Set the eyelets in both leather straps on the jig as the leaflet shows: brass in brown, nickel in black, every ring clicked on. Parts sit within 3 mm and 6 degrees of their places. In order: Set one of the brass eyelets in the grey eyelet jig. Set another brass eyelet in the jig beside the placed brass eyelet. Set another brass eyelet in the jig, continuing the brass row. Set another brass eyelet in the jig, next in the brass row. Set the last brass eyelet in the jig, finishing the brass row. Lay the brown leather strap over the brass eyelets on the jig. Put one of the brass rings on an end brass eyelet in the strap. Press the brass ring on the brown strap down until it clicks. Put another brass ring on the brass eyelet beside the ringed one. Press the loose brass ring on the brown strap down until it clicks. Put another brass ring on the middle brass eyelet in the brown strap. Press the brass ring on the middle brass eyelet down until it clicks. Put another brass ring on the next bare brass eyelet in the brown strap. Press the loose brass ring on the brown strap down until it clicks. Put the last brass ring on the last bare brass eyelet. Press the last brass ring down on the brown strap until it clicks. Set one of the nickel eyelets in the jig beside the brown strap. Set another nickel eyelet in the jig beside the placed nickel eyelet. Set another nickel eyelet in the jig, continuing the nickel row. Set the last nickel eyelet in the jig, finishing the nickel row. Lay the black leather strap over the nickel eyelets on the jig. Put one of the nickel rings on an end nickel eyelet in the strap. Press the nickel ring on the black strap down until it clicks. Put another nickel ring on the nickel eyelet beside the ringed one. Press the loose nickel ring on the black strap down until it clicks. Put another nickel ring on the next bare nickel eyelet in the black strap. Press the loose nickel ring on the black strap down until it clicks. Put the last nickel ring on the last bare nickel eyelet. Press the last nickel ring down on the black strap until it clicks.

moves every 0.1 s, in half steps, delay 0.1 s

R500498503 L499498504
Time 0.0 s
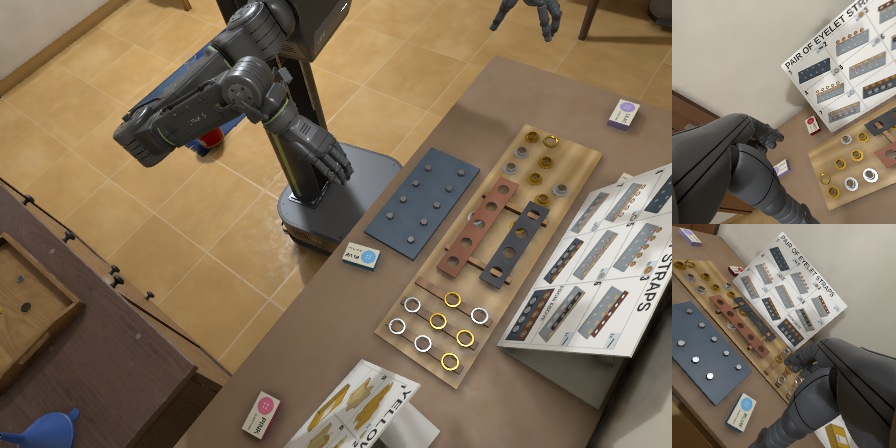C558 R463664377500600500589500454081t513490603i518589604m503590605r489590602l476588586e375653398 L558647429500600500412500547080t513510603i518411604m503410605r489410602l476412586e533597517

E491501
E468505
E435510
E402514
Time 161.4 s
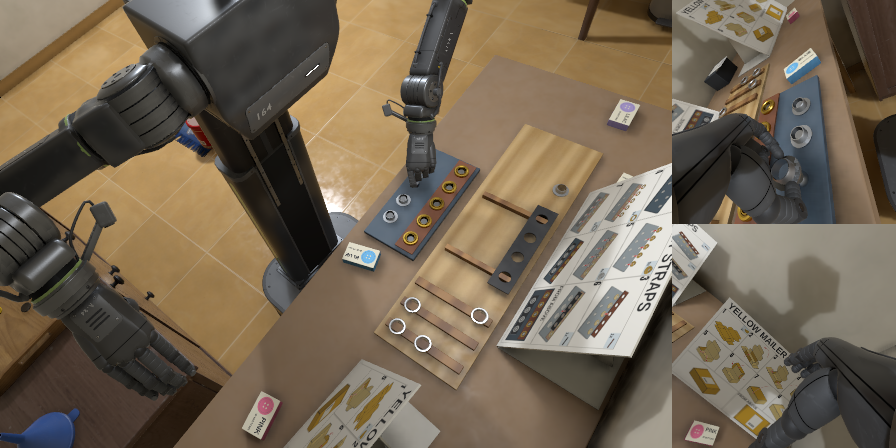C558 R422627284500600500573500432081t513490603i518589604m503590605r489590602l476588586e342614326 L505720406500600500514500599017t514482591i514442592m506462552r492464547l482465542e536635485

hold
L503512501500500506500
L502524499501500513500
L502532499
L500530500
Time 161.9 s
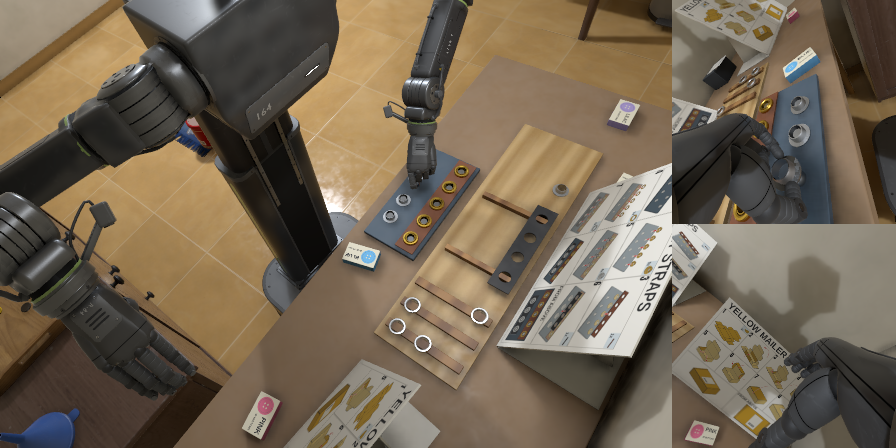C558 R422627284500600500573500432081t513490603i518589604m503590605r489590602l476588586e342614326 L505721406498600501514500599017t514482591i514442592m506462552r492464547l482465542e536636484

L501526502
L501520502t500495498i501506498
Lt500498499i500502499
L501506502t500501500i500499500
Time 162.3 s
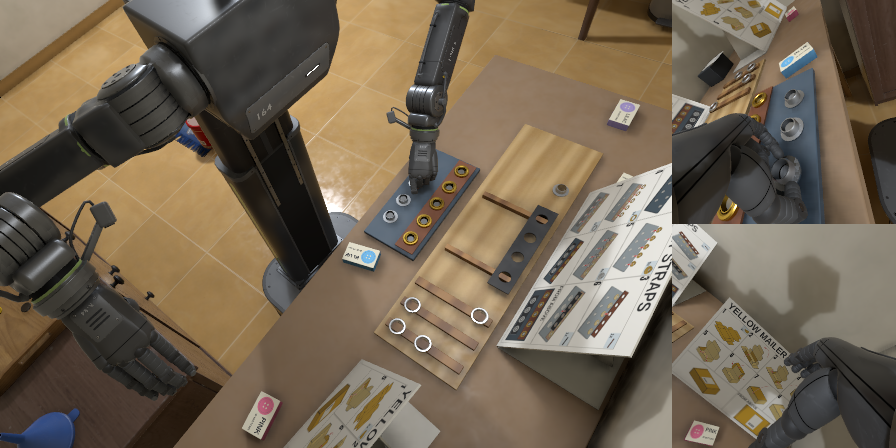C558 R422627284500600500573500432081t513490603i518589604m503590605r489590602l476588586e342614326 L506727405494600501514500599017t514482591i514442592m506462552r492464547l482465542e536639483

Lt500502500
Lt500503500i500498500
Lt499505500i499494500m500501503r500500501l500501502
Lt499505500i499493500m500500505r500501503
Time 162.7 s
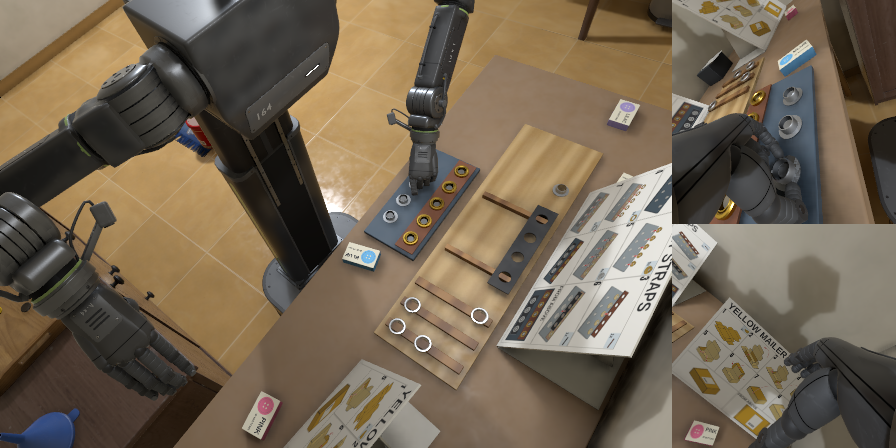C558 R422627284500600500573500432081t513490603i518589604m503590605r489590602l476588586e342614326 L506728405495600501514500599019t514484591i514441592m506462552r492464547l482465542e536639483

Lm500500505r500503504l501502505
Lt500501499m500500505r500502505l500500503
Lm500500505r500500504l500500502
Lm500501504r500500503l500500501
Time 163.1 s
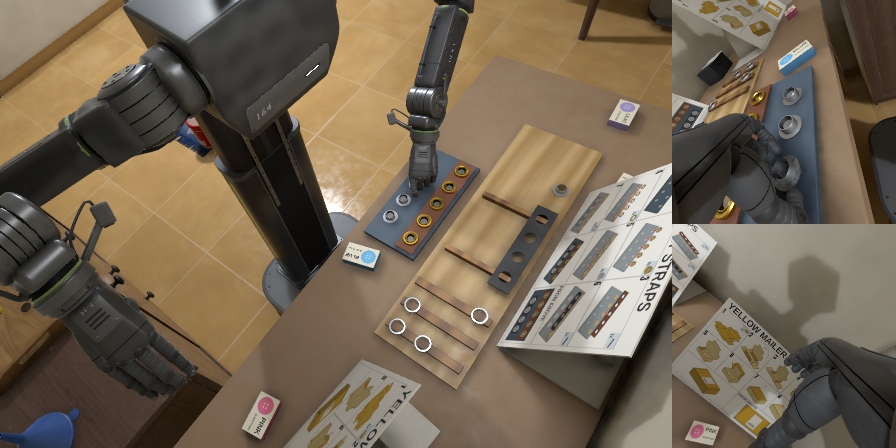C558 R422627284500600500573500432081t513490603i518589604m503590605r489590602l476588586e342614326 L506728406495600501514500599027t513488591i513434592m506463557r492466550l482467546e536639483

Lr500500503l501501503
hold
hold
L498484501
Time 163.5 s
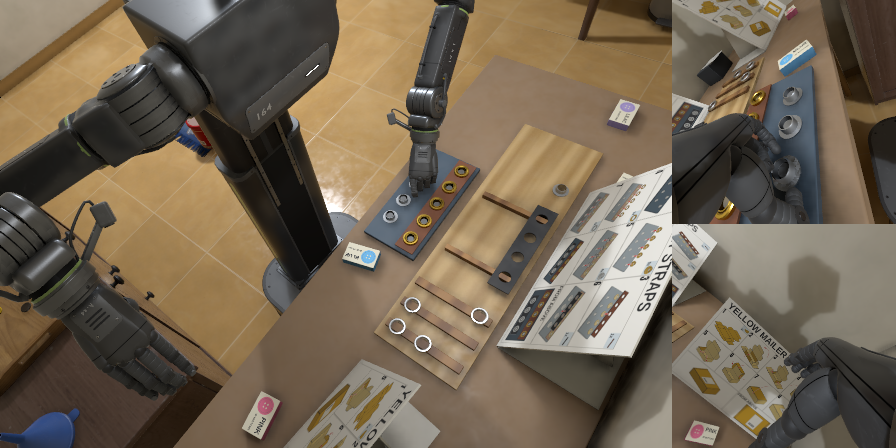C558 R422627284500600500573500432081t513490603i518589604m503590605r489590602l476588586e342614326 L506728406495600501514500599026t514488590i513434592m506464562r492466555l482467549e536639483

L500464500
L510438498m500500501
L528420496
L569422491502500499500
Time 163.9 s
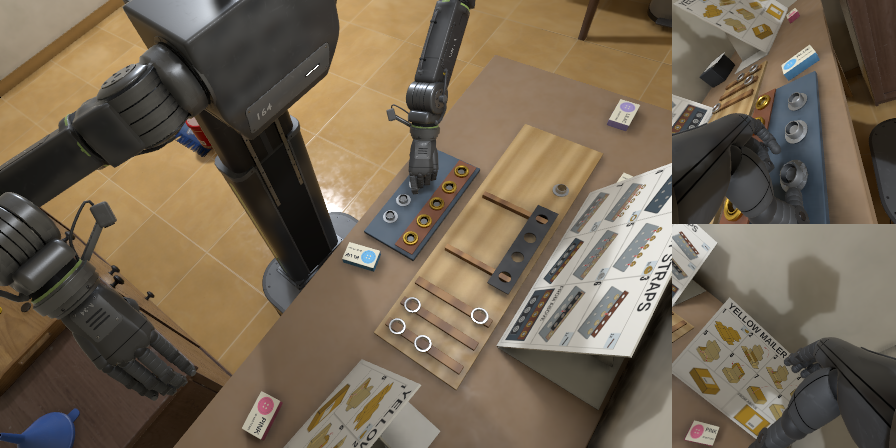C558 R422627284500600500573500432081t513490603i518589604m503590605r489590602l476588586e342614326 L506723405495600501514500599026t514488590i513434592m506464562r492466555l482467550e537636484

L609438484501500497500
L642460478
L658478476
L664492474499500498500
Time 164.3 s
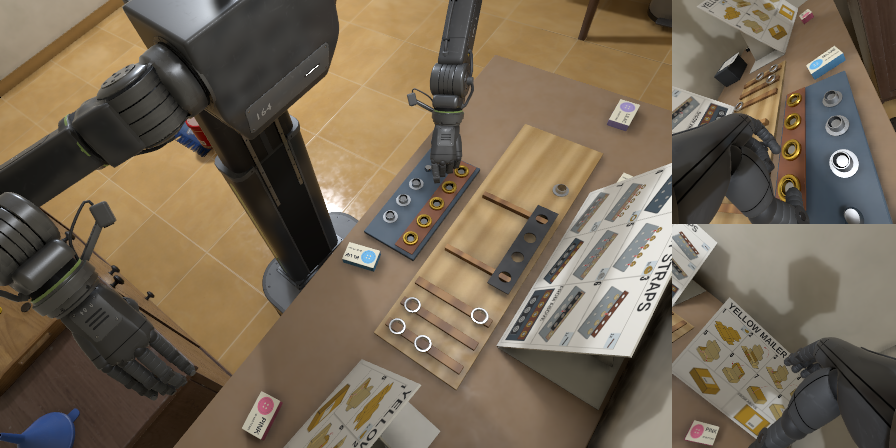C558 R422627284500600500573500432081t513490603i518589604m503590605r489590602l476588586e342614326 L521712403496600502514499599026t514488590i513434592m506464563r492466555l482467550e541626484

L665498474499500496500
L665500474
L665502474497500497500
L662506475497500497500
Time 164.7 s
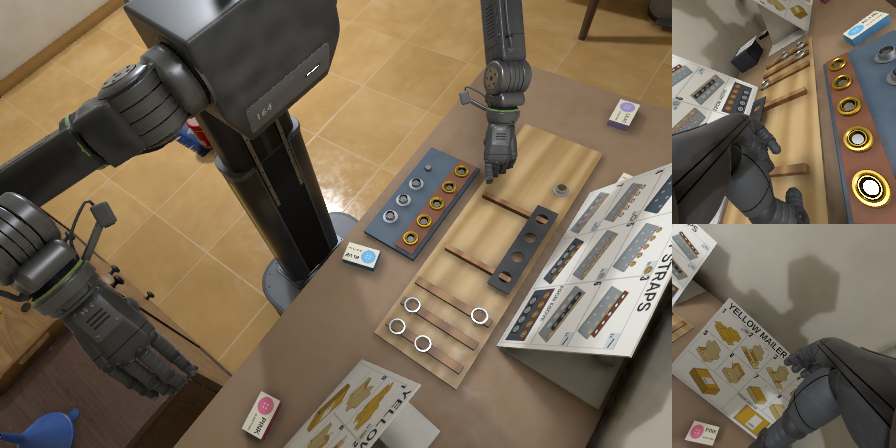C558 R422627284500600500573500432081t513490603i518589604m503590605r489590602l476588586e342614326 L548712398497600502514498599026t514488590i513434592m506464563r492466555l482467550e546623478

L656514477
L638528480499500496500e517546425
L613542483e512552418
L575552489499498496500e504548432
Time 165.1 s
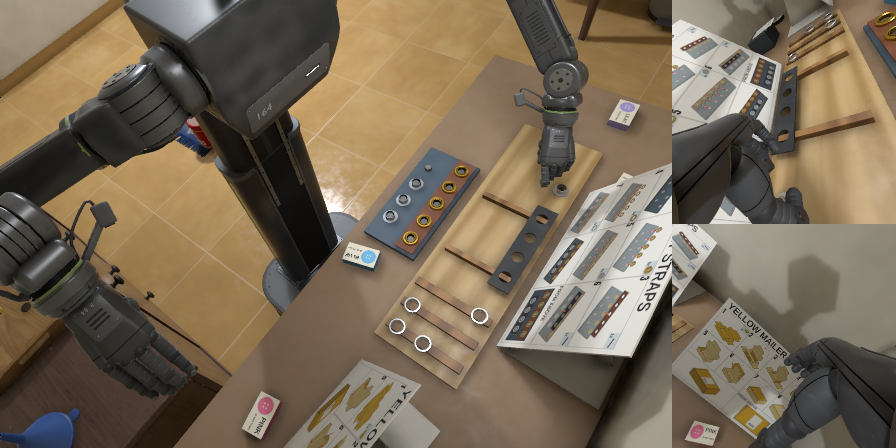C558 R422627284500600500573500432081t513490603i518589604m503590605r489590602l476588586e342614326 L575714394498600501515500599026t513488590i513434592m506464563r492466555l482467550e549629468

L539554496
L515540499
hold
hold
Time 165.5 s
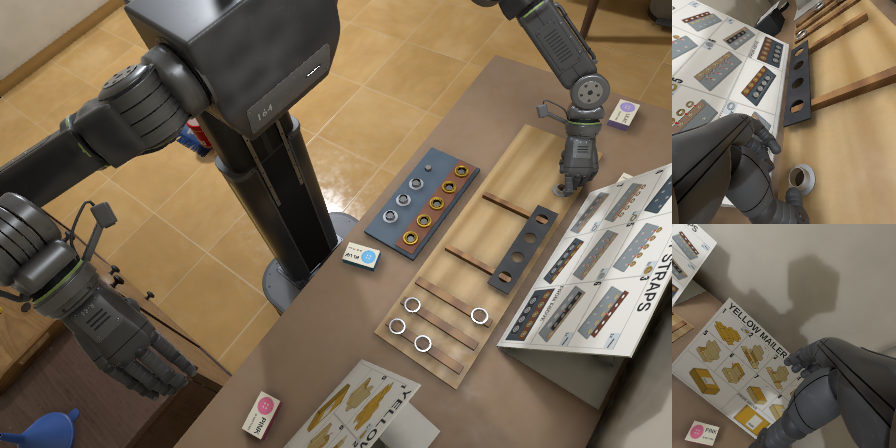C558 R422627284500600500573500432081t513490603i518589604m503590605r489590602l476588586e342615327 L585722392499600500514500599026t513488590i513434592m506464563r492466555l482467550e549636459

hold
hold
L497518503
L498534505499500498500t500498500i501503499
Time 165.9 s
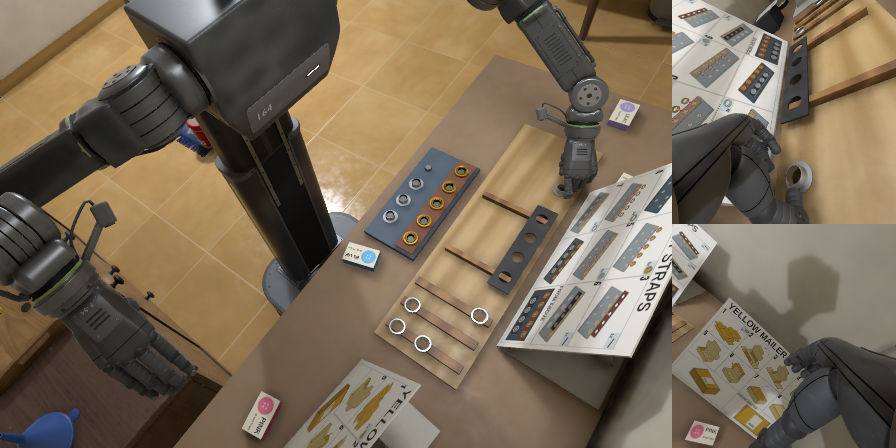C558 R422627284500600500573500432081t513490603i518589604m503590605r489590602l476588586e342615326 L585723392499600500514500599026t513488590i513434592m506464563r492466555l482467550e549637458

L497540503t500496500i501505499
L499534503t500496500
L499522503t500496500i500505500
Li500504500
